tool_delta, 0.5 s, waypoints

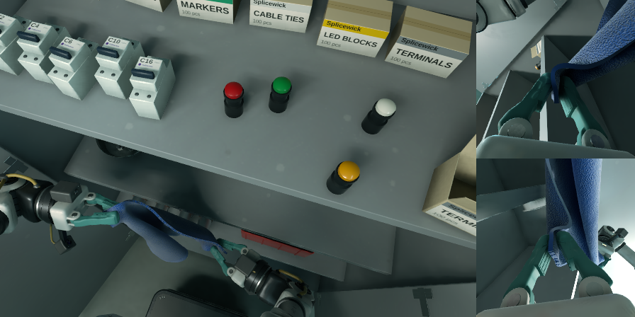R -44 701 100, -80 17 58, -58 0 -81, 2. L -216 523 132, 99 0 -16, 14 53 84, 2. Camera 1504, 0 91 41, 100 0 0

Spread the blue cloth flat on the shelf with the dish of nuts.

R469473430492515484498 L519518516496514565498
